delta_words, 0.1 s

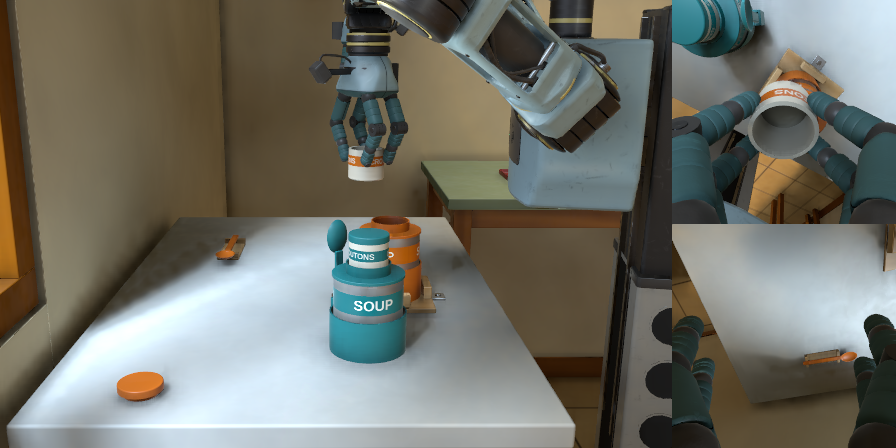R 46 99 1369, 0 100 0, -20 0 -98, 112, tips 19 -66 131, 19 66 131, -19 66 131, -19 -66 131. L 43 160 1006, -1 100 -1, -57 0 82, 31, tips 19 24 130, 19 -24 131, -19 -24 131, -19 23 130. Base. Camera 396, 0 25 97, 100 0 0

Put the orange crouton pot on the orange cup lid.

R right 0 tipaway 0 L right 33 down 29 away 47 ccw 12 close 15t500488496i500519493m500519493r500481493 B500500500
